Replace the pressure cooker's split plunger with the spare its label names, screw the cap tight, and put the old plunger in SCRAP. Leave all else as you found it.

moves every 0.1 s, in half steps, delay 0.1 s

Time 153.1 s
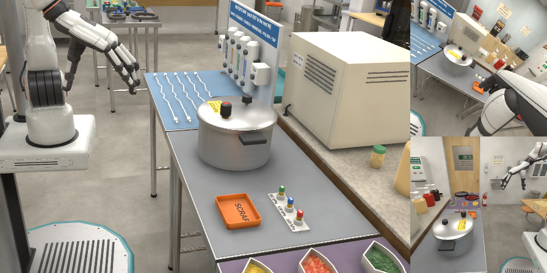C528 R436596497499600501599500514136t521485675i530648677m506649678r482650673l460647646e368538584

hold
R500494500
R500480500e500482500
R500464500e500464500
R500452500e500456500
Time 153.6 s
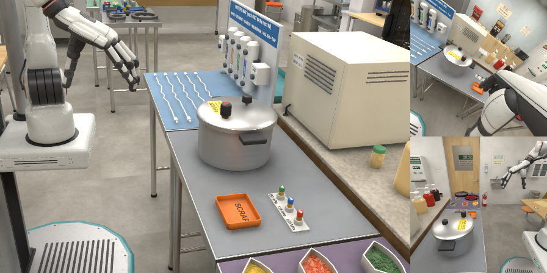C528 R436591497500600501599500514136t521485675i530648677m506649678r482650673l460647646e368534584

R500450500e500458500
R500454500e500460500
R500464500e500460500
R500480500e500466500
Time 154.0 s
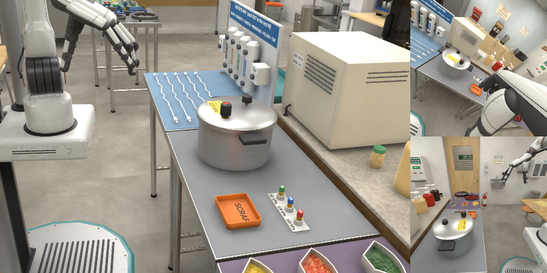C528 R435581497499600501599500514136t521485675i530648677m506649678r482650673l460647646e368525584

hold
hold
hold
hold
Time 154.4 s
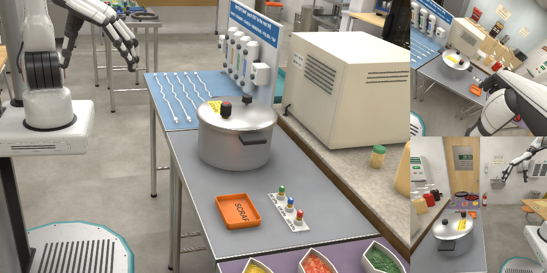C528 R435581497499600501599500514136t521485675i530648677m506649678r482650673l460647646e368523584

hold
B501495500
B504483500
B508467500
R505502493 B511455500
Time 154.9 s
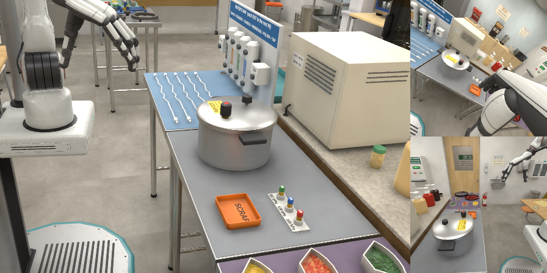C528 R437580493500600500599500514136t521484675i530648677m506649678r482650673l460647646e371523577

B511453500
B510457500
B508468500
B504485500
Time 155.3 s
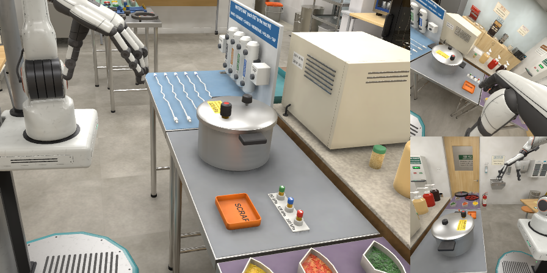C528 R444581475499600501599500514136t521484675i530648677m506649678r482650673l460647646e377523562

hold
hold
hold
hold
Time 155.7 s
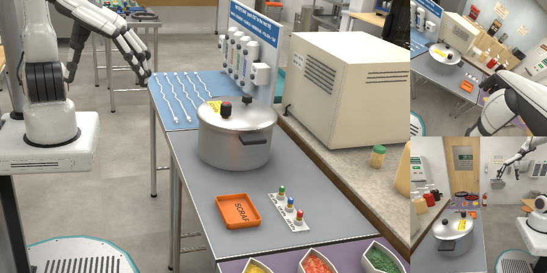C528 R445580472499600501599500514136t521484675i530648677m506649678r482650673l460647646e378523558

hold
hold
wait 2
Ri501500500r500495501
Ri502500500m501500500r500467498l501482507
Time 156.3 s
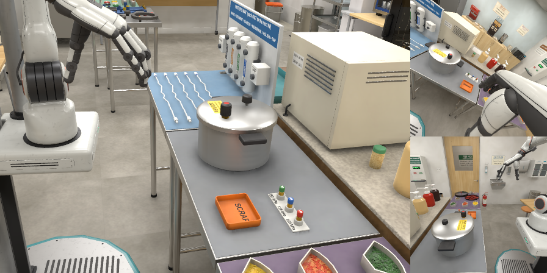C528 R446581472499600501599500514136t521484675i530648677m506649678r482650673l460647646e378523558

Ri503500500m502500500r502419471l506440504
Rm503500500r503418436l510413471
Rr503451428l507433437
Rr501488454l503473440
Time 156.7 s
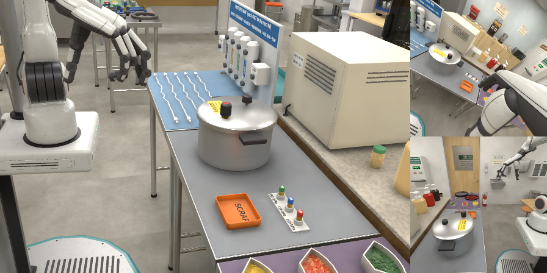C528 R445581472499600501599500514136t521484675i533648677m508649678r484560625l468566634e378523558

Ri501500500r501500483l500499468
Rr500501496l501501494
R505500495500504500500t500504501i500493501m500496500r500500498l501501497
R521500481500514500500t500509501i500488501m500491500
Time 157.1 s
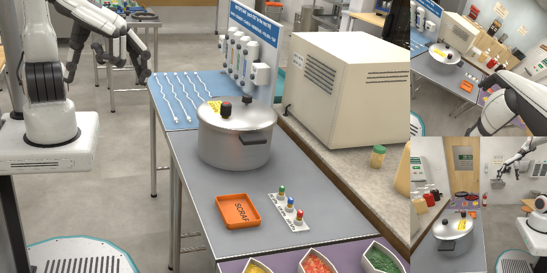C528 R446581472499600501599500514136t521484675i534648677m509649678r486557595l469555588e378523558

R538500465500526500500t500511501i500486500m500488500r500500499
R554500454500538500500t500513500i500489500m500488500
R566502453500548498500t500512500i500489500m500488500
R570504465498550498500t500512500i500487500m500488500
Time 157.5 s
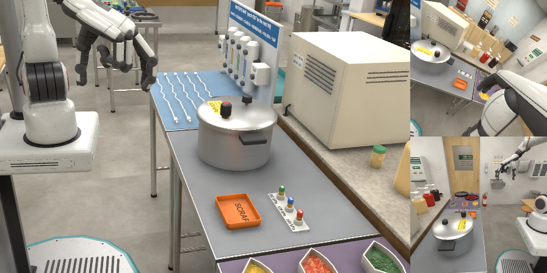C528 R455581463498600502600502491112t522499677i533631678m509635678r486557594l470556585e378522553

R567506480498550498500t500513500i500488500m500488500
R562506493497546497500t500512500i500488500m500488500
R557508506497544495500t500511500i500490500m500488500
R553510519497542497500t500510500i500495500m500489500
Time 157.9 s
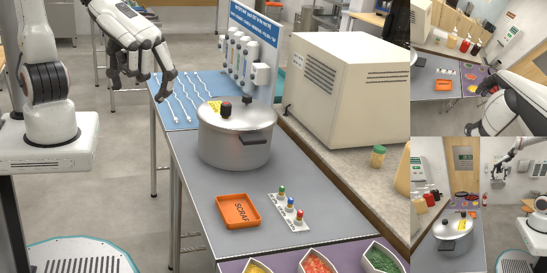C528 R469583459498600503590503456081t522515677i533615678m509619678r486557594l470556585e374521550

R553508528497540497500t500503500i500497500m500495500
R550510534498538498500t500503500m500496500
R546512543498536498500t499500500m500499500
R545512550498536498500t500499500
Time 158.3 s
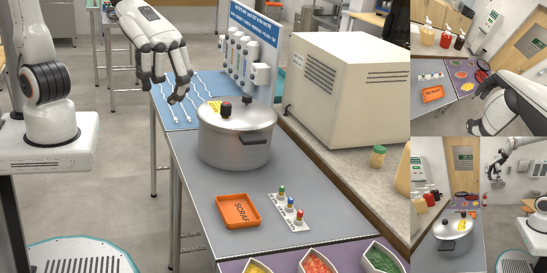C528 R479585465499600502574502433069t522521677i533610678m509611678r486557594l470556585e371521547

R543512560500536498500t500501500i500499500m500499500
R544516570500536498500t501508499i500496499m500496499r500500498l500500497
R546520582500538500500t500503500i500499500m500499500r501500500l500500499
R547522594502538502500i500501500m500501500r500500501
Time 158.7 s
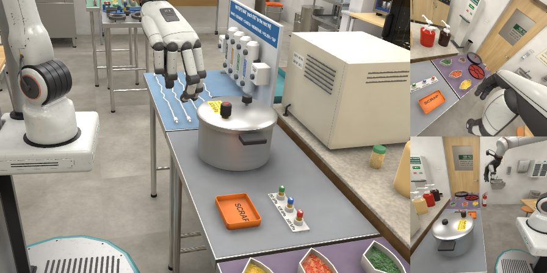C528 R490588480501600500550500413061t522525676i533608678m509608677r486557593l469556584e371521539

R547522605504538501500r500500501
R543522607504536501500
R542524610502536502500
R541526614502536502500
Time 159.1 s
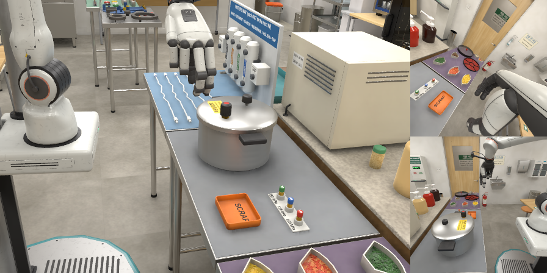C528 R498592499501600500526499404064t521524677i533610678m509610678r486557594l469556584e381519534

R540524612504536501500
R540524610506534501500
R540524610507534503500
R538524611505536503500
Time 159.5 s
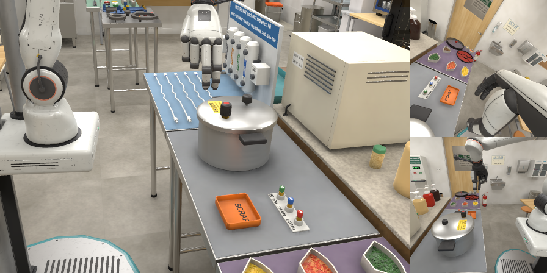C528 R509597527502600499496499400065t521524677i533610678m509610678r486557594l469556584e406521539

R537526609504536501500
R535530599504536501500
R530534582504536501500
R519536551506532501500
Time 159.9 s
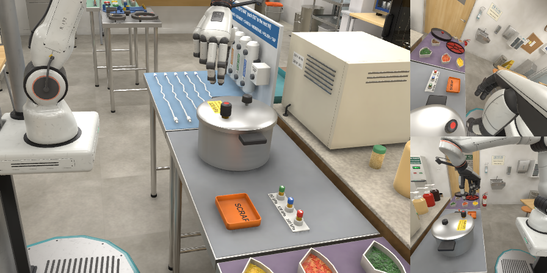C528 R517603550501600498468498405065t521524677i533610678m509610678r486557594l469556584e427530549

R507530525506524501500
R501516504504512501500
R500504498
hold
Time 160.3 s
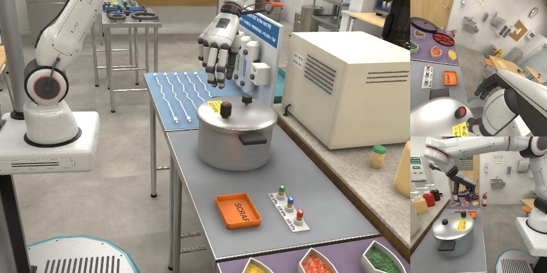C528 R519608556501600499455499411065t521524677i533610678m509610678r486557594l469556584e432533551

hold
hold
hold
R497498497
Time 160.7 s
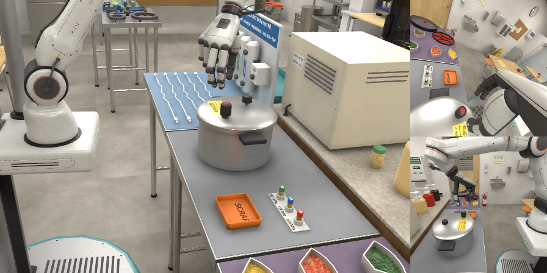C528 R519608556501600500455500411065t521524677i533610678m509610678r486557594l469556584e432533551

hold
R497498497
hold
R498498498
hold
R500502498t500504500i500496500m500496500
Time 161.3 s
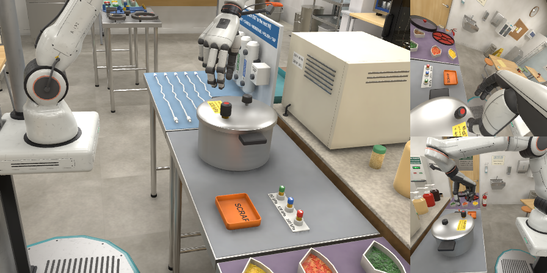C528 R519608555501600500455500411065t521524677i533610678m509610678r486557594l469556584e432533551

R505518497t500505500i500495500m500495500
R511536496t500505500m500495500
R515556495t500501500i500499500m501500500
R517568494t500508499i500497500m500497499r500500498l501500499
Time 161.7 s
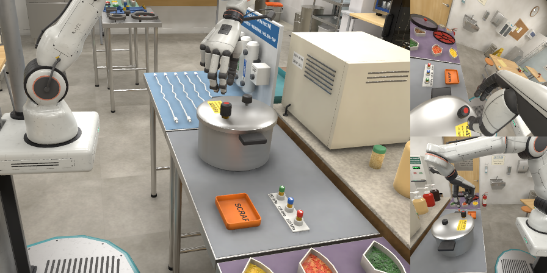C528 R521616555500600499455500411055t522529677i533605678m509605678r486557594l469556584e435535552

R511568496t500501500i500498500m500498500r499500500l501500500
R503554497t500505500i500497500m500496500r500500499l501500499
R498540498t500497500i501500500m500500501r500500501l500500501
R498526498t500498500
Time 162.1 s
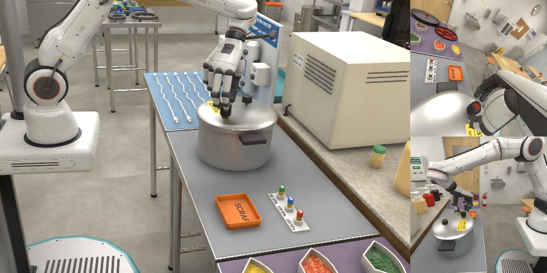C528 R523629554500600500455500411048t522533676i534602678m509602678r486557593l470556584e439538552

Ri500501500
hold
hold
hold
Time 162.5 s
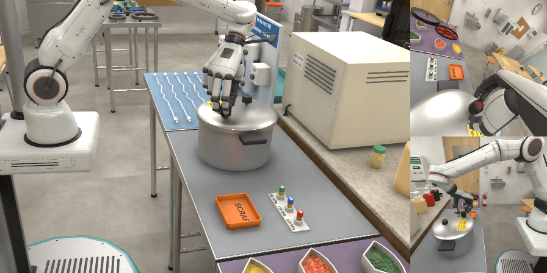C528 R523630554501600500455500411052t521530676i534603678m509603678r486557594l470556585e439538553

Rt500501500i500499500m500498500
Rt500505500i500496500m500495500
Rm500495500
Rt500504500i500496500m500495500
Rt500503500i500496500m500495500
Rt500503500i500496500m500495500
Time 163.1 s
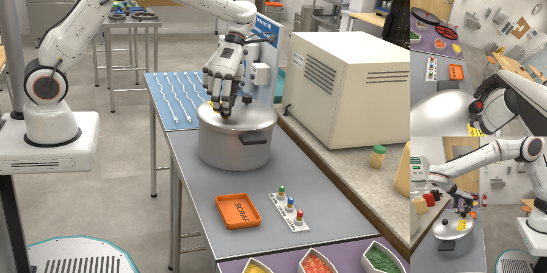C528 R523630554501600500455500411042t522535676i534599678m509597678r486557594l470556585e439538553

Rt500503500i500496500m500494500
Rt500504500i500496500m500499499
Rt500504500i500496500m500500499
Rt500504500i500496500
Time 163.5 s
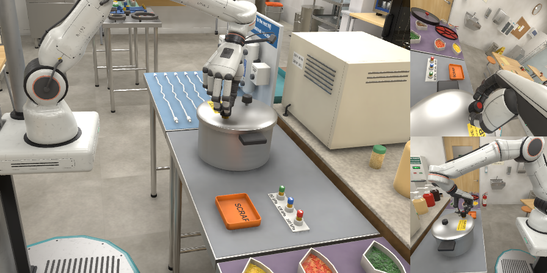C528 R523630554501600500455500411034t522538676i534594678m509593679r486557594l470556585e439538552

Rt499504500i500496500
Rt499504500i500495500
Rt500507498i499497499m500496499r500500499l501500499
Rt502519494i498491497m500490496r500500496l501500497
Rt503530489i498486495m499485494l501500496
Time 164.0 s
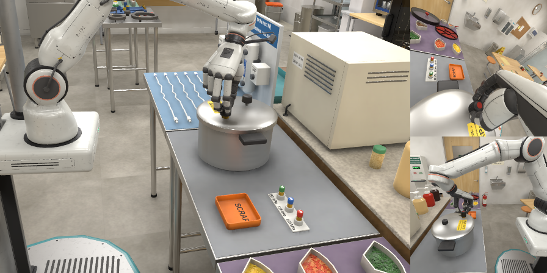C528 R523630554501600500455500411028t522542676i534590678m509594678r486557593l470556584e439538553

R498498498502494500500t503531489i498485495m499485494r500500496l501501496
R498498498500486500500t503531489i498484495m499484494r500500496l501501496
R498498498500476500500r500500496
R500498498500466500500m500485495r500501496l500501497
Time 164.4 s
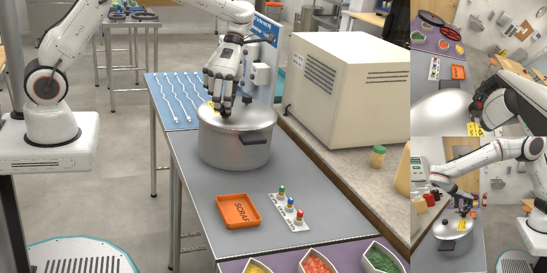C528 R523631555500600500464500407025t524544676i534589678m508592677r486557587l470557578e437536552

R500498498500452498500t500530489r500501496l500501497
R499496496500438498500
R501496496500436498500t496530490r499501496l500501497
R502496498500442498500
